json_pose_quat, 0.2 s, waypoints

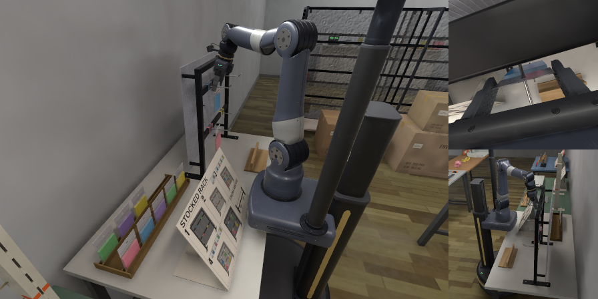R 419 -252 460, 28 1 -96, 4 -100 0, 81. Base. Camera 87 706 749, 25 -81 -53, -95 -30 1
{"arm": {"position": [0.419, -0.252, 0.460], "rotation": [0.003, -0.990, -0.018, -0.140], "gripper": 0.081}, "base": [0.000, 0.000, 0.000]}

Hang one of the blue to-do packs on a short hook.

{"arm": {"position": [0.419, -0.251, 0.461], "rotation": [0.000, -0.990, -0.019, -0.139], "gripper": 0.099}}
